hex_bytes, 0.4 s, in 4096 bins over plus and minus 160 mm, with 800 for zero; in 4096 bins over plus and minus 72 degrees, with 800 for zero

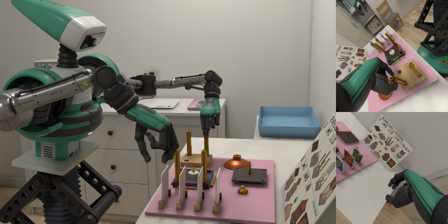R -42 321 885, 0 100 0, 100 0 1, 24, tips 15 27 124, 23 66 125, 6 66 125, -10 40 66, -22 39 60. L 131 456 1501, 0 100 1, 25 -1 97, 10, tips 15 -29 124, 15 -66 125, 6 -43 74, -10 -41 66, -22 -39 59. Base. Camera 585, -1 24 97, 100 4 0

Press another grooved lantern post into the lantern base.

800800800800800800BF5800800800800800800800800800800800800800800800802800826800800800F918027CE80280383D802800800800800800800800800800800800800
